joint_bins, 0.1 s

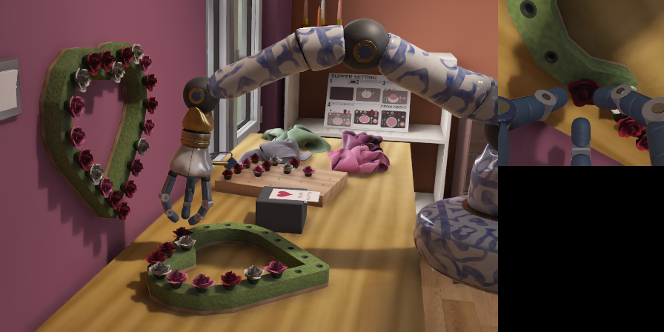R joints -15 57 -13 59 18 58 -102, 694 117 91, 13 10 -99, -21 98 7, 25, tips 0 -22 146, 18 10 145, -17 10 145. Torso joints 532. Base. Camera 305 1253 529, 21 -94 -27, -97 -22 1

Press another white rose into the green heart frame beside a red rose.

133 122 127 138 129 125 130 98 128 128 128 128 128 128 128 128 128 128 128 128 128
